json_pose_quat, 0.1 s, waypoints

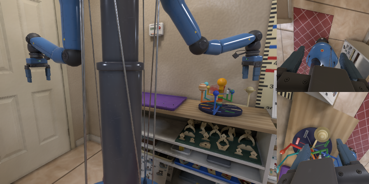R 72 -772 229, 0 -7 -100, -99 12 -1, 70. L 278 450 226, 2 3 -100, 76 -65 0, 94. Base. Camera -704 6 339, 97 -15 -21, -15 -99 -1
{"right": {"position": [0.072, -0.772, 0.229], "rotation": [0.022, 0.661, -0.749, 0.026], "gripper": 0.070}, "left": {"position": [0.278, 0.450, 0.226], "rotation": [0.008, -0.907, -0.421, -0.015], "gripper": 0.094}, "base": [0.000, 0.000, 0.000]}

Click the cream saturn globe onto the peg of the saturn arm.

{"right": {"position": [0.070, -0.728, 0.266], "rotation": [0.037, 0.658, -0.751, 0.040]}, "left": {"position": [0.277, 0.450, 0.226], "rotation": [0.009, -0.907, -0.422, -0.015]}}
